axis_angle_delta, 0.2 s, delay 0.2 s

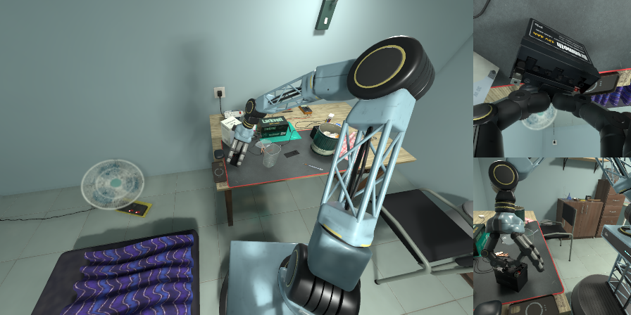R 667 241 847, -5 38 -92, -100 0 6, 1, tips 0 -15 158, 30 109 168, 0 10 160, -30 112 168. Base. Head 2 48. Camera 19 206 1497, 67 2 -74, 3 -100 0

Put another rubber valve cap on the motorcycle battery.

position: 0.0 0.0 0.3; rotation: -1.00 -0.02 0.00 1.5; gripper: 0.0; thumb: 0.0 0.3 -0.1; index: 0.0 -0.1 0.1; middle: 0.0 -0.3 -0.1; ring: 0.0 -0.3 0.1
base: 0.0 0.0 0.0
head: 0.1 0.0
